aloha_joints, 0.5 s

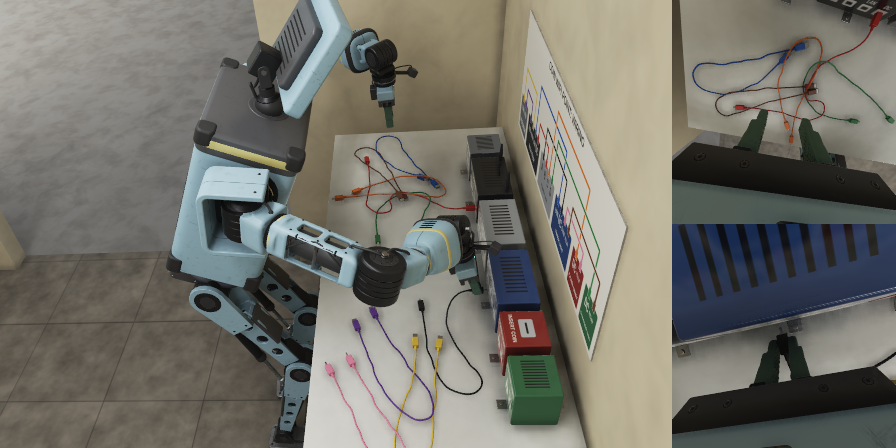R joints 106 33 -103 92 65 -65 68, 582 -169 830, 32 -1 -95, -1 -100 1, 14. L joints 107 78 -70 130 94 -98 51, 376 351 1023, 8 -1 -100, 0 -100 1, 45. Torso joints 434. Base. Camera 391 -1309 2042, -10 75 -65, 99 5 -9
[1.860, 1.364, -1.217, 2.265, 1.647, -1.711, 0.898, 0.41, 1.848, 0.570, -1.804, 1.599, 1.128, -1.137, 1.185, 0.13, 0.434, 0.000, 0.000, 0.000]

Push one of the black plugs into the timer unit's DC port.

[1.859, 1.361, -1.218, 2.258, 1.645, -1.711, 0.895, 0.41, 1.839, 0.528, -1.787, 1.489, 1.168, -1.127, 1.106, 0.00, 0.434, 0.000, 0.000, 0.000]
